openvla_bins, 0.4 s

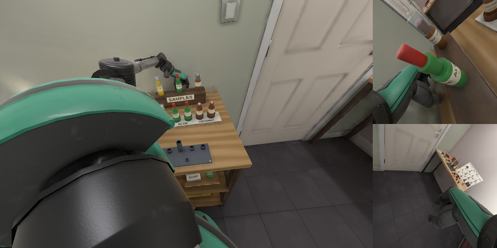R 506 250 -37, 9 70 71, 72 -54 43, 10, tips 15 29 125, 15 65 125, 6 43 74, -10 40 66, -21 39 59. L -27 -231 809, 5 58 81, -97 23 -10, 26, tips 15 -18 125, 15 -75 126, 6 -43 74, -10 -40 66, -21 -39 59. Base. Head 57 42. Camera 468, -10 -70 -71

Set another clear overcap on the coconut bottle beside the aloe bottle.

128 128 128 128 128 128 27 128 128 128 128 128 128 128 128 128 128 128 128 128 128 128 129 135 136 128 128 128 71 128 128 128 128 128 128 128 128 128 128 128 128 128 128 128 128 128 128 128 128
